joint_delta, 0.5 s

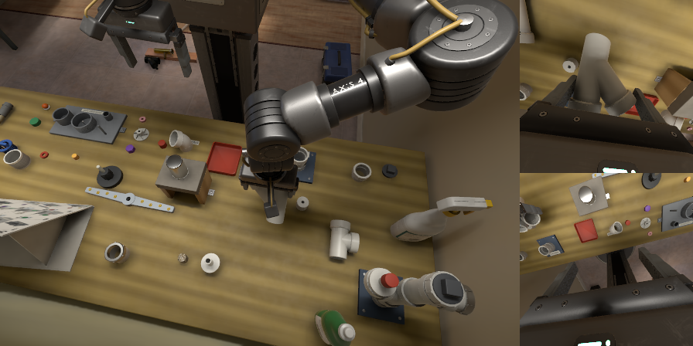R joints 121 -4 -90 123 -70 25 -138, 317 19 337, 0 0 -100, 0 -100 0, 110. L joints 95 40 -113 114 -71 0 -15, 441 279 125, -9 -2 -100, 4 -100 1, 98. Torso joints 753. Base. Camera 696 324 723, -44 -11 -89, -23 97 -1

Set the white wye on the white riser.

R499500499501500499501500 L564479413480487755469488 T501
